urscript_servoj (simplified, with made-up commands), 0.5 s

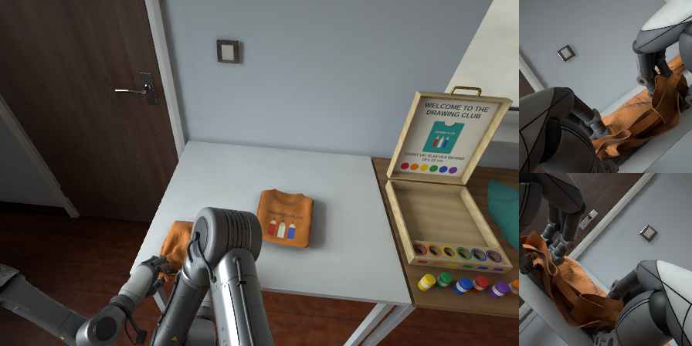R joints 106 2 -131 115 -162 95 -28, 558 24 18, 62 7 -78, 75 24 62, 9, tips 17 42 130, 24 66 133, 6 69 134, -11 69 131. L joints 65 55 -120 123 -37 -80 128, 551 143 19, 60 -13 -79, -77 17 -61, 9, tips 17 -41 131, 24 -63 133, 6 -69 134, -12 -68 132. Torso joints 632. Base. Camera 178 -171 863, 71 8 -70, 14 -99 4
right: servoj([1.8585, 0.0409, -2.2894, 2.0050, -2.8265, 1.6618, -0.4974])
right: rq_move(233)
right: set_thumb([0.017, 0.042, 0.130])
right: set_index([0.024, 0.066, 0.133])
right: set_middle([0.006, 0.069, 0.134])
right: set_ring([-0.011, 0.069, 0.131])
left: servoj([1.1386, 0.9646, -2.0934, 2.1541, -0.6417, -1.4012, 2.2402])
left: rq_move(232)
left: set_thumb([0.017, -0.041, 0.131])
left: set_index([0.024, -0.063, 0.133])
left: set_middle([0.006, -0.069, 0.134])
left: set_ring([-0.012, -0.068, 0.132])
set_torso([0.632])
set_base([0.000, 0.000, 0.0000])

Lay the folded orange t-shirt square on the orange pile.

right: servoj([1.8695, 0.2262, -2.1647, 2.0457, -2.7771, 1.4283, -0.6548])
right: rq_move(215)
right: set_thumb([0.015, 0.035, 0.133])
right: set_index([0.025, 0.067, 0.135])
right: set_middle([0.006, 0.069, 0.135])
right: set_ring([-0.011, 0.065, 0.131])
left: servoj([1.2435, 1.0187, -2.0956, 2.2413, -0.4090, -1.2714, 2.2131])
left: rq_move(216)
left: set_thumb([0.015, -0.035, 0.133])
left: set_index([0.024, -0.064, 0.134])
left: set_middle([0.006, -0.069, 0.135])
left: set_ring([-0.012, -0.063, 0.132])
